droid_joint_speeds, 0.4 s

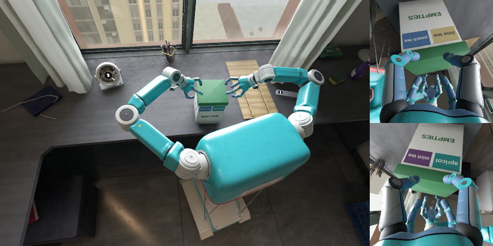R joints 66 65 -41 134 83 -67 -39, 400 -119 1029, 35 57 -75, -59 75 30, 64, tips 0 -39 123, 39 0 123, 0 39 123, -38 0 123. L joints 86 56 -67 102 -62 59 83, 456 61 1028, -3 -65 -76, 91 29 -29, 64, tips 0 39 123, 39 0 123, 0 -39 123, -39 0 122. Torso joints 394. Base. Camera -191 412 1930, 45 -21 -87, -35 -93 4

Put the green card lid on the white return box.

[0.05, 0.17, 0.18, -0.01, 0.31, -0.04, -0.10, 0.49, 0.000, 0.000, 0.000, 0.000, 0.000, 0.000, 0.000, 0.000, 0.000, 0.000, 0.000, 0.000, 0.06, 0.09, 0.09, -0.09, 0.15, 0.18, -0.08, 0.48, 0.000, 0.000, 0.000, 0.000, 0.000, 0.000, 0.000, 0.000, 0.000, 0.001, 0.000, 0.002, 0.000, 0.000, 0.000, 0.000]
